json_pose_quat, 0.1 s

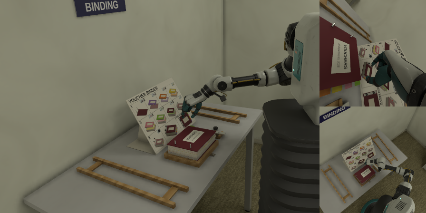R 456 -414 140, 38 -12 -92, 78 57 25, 25, tips 15 19 124, 15 75 125, 6 44 74, -10 40 66, -21 39 59. Base. Camera 291 858 696, 22 -91 -36, -98 -20 -9
{"arm": {"position": [0.456, -0.414, 0.140], "rotation": [0.202, 0.461, 0.863, 0.038], "gripper": 0.025, "thumb": [0.015, 0.019, 0.124], "index": [0.015, 0.075, 0.125], "middle": [0.006, 0.044, 0.074], "ring": [-0.010, 0.040, 0.066], "little": [-0.021, 0.039, 0.059]}, "base": [0.000, 0.000, 0.000]}

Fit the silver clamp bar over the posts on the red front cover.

{"arm": {"position": [0.441, -0.432, 0.130], "rotation": [0.206, 0.389, 0.898, 0.020], "gripper": 0.026}}
